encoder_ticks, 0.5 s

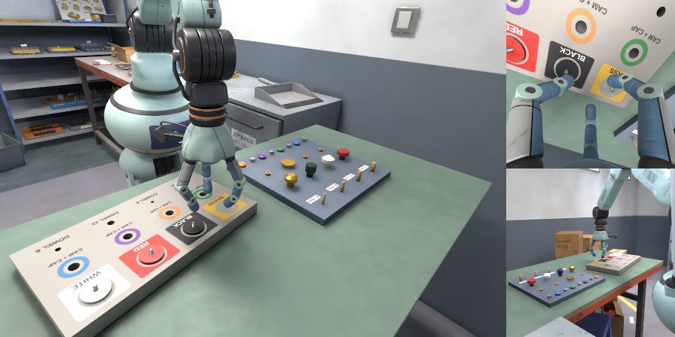R joints 11 38 93 2 41 -111, 520 -108 77, 1 -1 -100, -16 99 -1, 54, tips 0 -35 147, 31 18 147, -30 17 146. Torso joints 282. Base. Camera 922 -316 383, -70 53 -47, 59 81 4
2174,2485,3104,2066,2513,782,54,0,-35,147,31,18,147,-30,17,146,282,0,0,2048

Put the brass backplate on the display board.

2030,2410,3232,2037,2462,947,54,0,-35,147,30,18,147,-30,17,146,282,0,0,2048
